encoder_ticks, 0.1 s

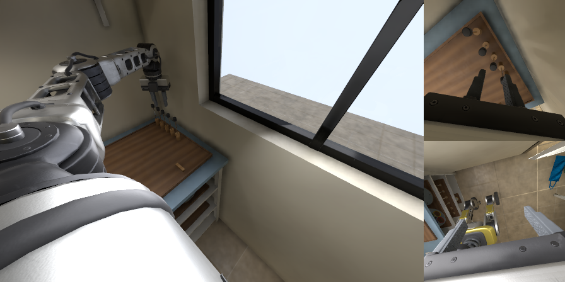R joints -4 131 43 130 -37 86 -124, 249 -205 407, 0 0 -100, 0 -100 0, 110. L joints 79 73 -79 45 -93 88 16, 398 656 184, 0 0 -100, 70 -72 0, 34. Torso joints 463. Base. Head 43 44. Camera 100 56 541, 53 49 -69, 68 -73 0
2003,3540,2535,3532,1628,3023,640,110,2952,2879,1150,2557,991,3054,2226,34,463,0,0,2048,2537,2543

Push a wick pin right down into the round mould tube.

2004,3539,2534,3532,1628,3023,640,110,2914,2861,1147,2523,1009,3016,2209,34,463,0,0,2048,2537,2543
